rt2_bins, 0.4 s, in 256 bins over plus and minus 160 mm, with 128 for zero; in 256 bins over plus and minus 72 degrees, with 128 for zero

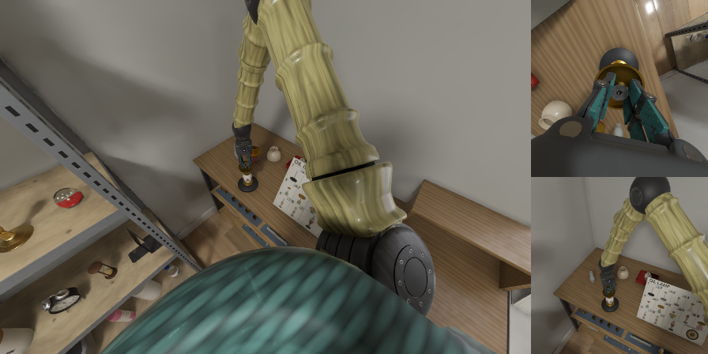R 712 -389 186, 1 1 -100, 57 82 1, 24. Base. Head -39 50. Camera 111 -48 878, 50 -40 -76, -62 -78 0

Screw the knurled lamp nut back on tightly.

0 128 128 128 128 129 42 221 128 128 128 128 128
